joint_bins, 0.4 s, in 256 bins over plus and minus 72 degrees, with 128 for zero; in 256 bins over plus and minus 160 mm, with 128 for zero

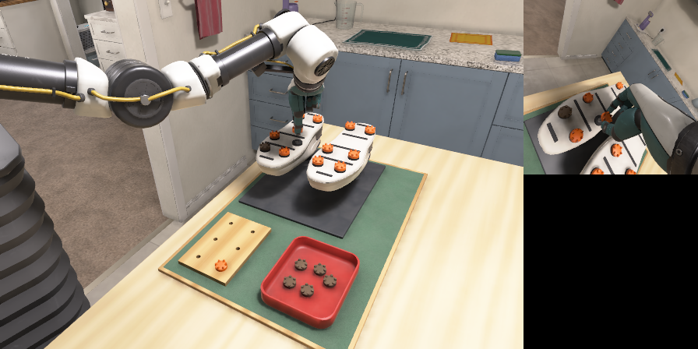R joints 62 15 42 38 -84 -56, 660 -295 1045, 0 0 -100, 68 74 0, 10, tips 16 29 124, 16 63 125, 7 45 63, -10 43 56, -22 41 51. Torso joints 453. Base. Camera 66 -824 1445, 55 62 -56, 73 -69 -4

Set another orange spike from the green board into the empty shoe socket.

128 128 123 128 132 125 0 128 128 128 128 128 128 128 128 128 128 128 128 128 128 128 128 128 128 128
